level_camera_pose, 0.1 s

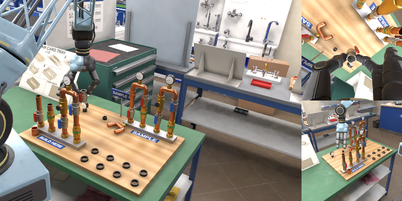R -269 515 1144, 0 100 0, -98 0 -21, 22, tips 0 -25 175, 30 106 172, 0 20 177, -30 104 172. Base. Camera 718, 4 42 90, 100 -9 0
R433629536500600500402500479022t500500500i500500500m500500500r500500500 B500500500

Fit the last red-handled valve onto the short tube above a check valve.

R422621527500600499401499487007t500517494i500505496m500472489r500499501
